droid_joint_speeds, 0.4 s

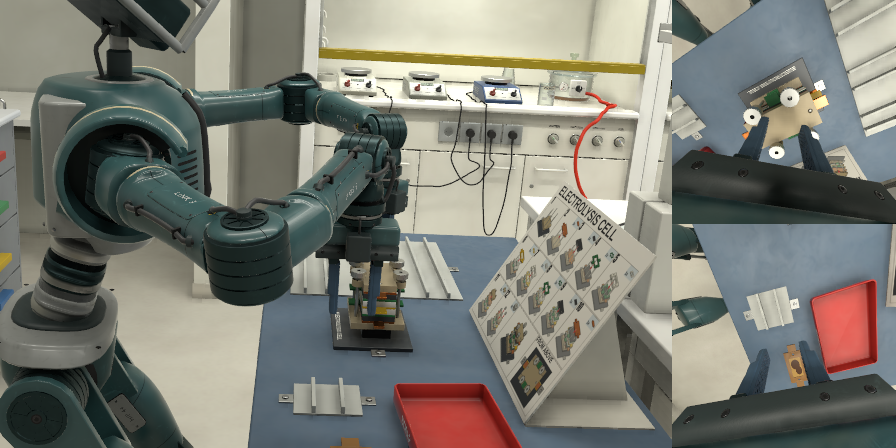R joints 83 66 -73 126 94 -100 -22, 356 -258 171, 0 0 -100, 99 -13 0, 42. L joints 95 21 -93 94 -85 89 25, 452 38 149, -1 0 -100, 74 67 -1, 43. Torso joints 384. Base. Camera 128 -1343 619, 17 94 -29, 99 -16 5

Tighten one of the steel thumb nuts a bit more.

[0.00, 0.00, 0.00, 0.00, 0.00, 0.00, 0.00, 0.62, 0.03, 0.15, -0.03, 0.22, 0.01, -0.03, 2.09, 0.61, 0.000, 0.000, 0.000, 0.000]
